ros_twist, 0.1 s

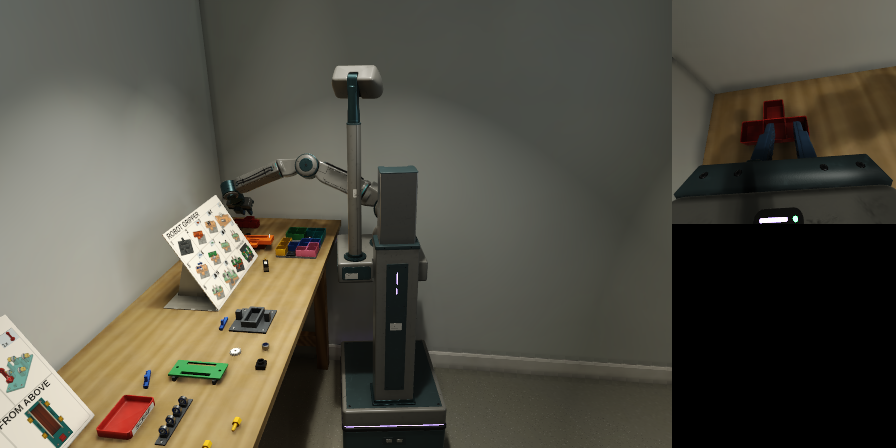R 315 643 83, 70 -14 -70, -21 -98 -2, 26. Base. Camera -1685 216 771, 93 0 -35, -1 -100 -2

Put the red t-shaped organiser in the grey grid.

twist: {linear: {x: 0.050, y: -0.012, z: -0.090}, angular: {x: 0.00, y: 0.00, z: 0.00}}
gripper: {position: 0.026}
cmd_vel: {linear: {x: 0.000, y: 0.000}, angular: {z: 0.00}}
